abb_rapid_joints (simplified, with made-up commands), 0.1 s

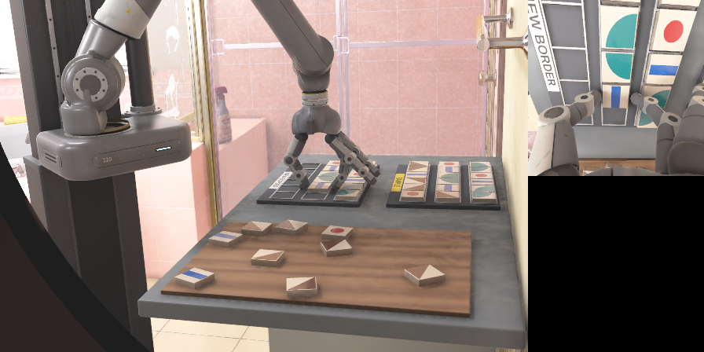R joints -62 29 4 118 -14 37 21, 259 433 35, 1 2 -100, 78 62 2, 51, tips 0 -38 176, 30 124 158, 0 36 178, -30 124 158. Torso joints 714. Base. Camera 1471 -527 472, -80 53 -26, 57 82 -6
MoveAbsJ [-61.6,29.0,4.4,117.8,-14.2,37.2,21.3], v10, fine, tool0;
g_MoveTo 51.4;
Set_thumb [0.0,-38.2,175.9];
Set_index [30.3,124.0,157.7];
Set_middle [0.0,36.4,178.5];
Set_ring [-30.3,124.0,157.7];
Set_torso [713.8];
Set_base [0.0,0.0,0.0];

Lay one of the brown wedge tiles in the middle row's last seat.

MoveAbsJ [-61.4,28.1,4.5,118.0,-14.3,38.1,20.9], v40, fine, tool0;
Set_thumb [0.0,-39.1,175.9];
Set_index [30.3,124.3,156.9];
Set_middle [0.0,36.0,178.5];
Set_ring [-30.3,124.3,156.9];
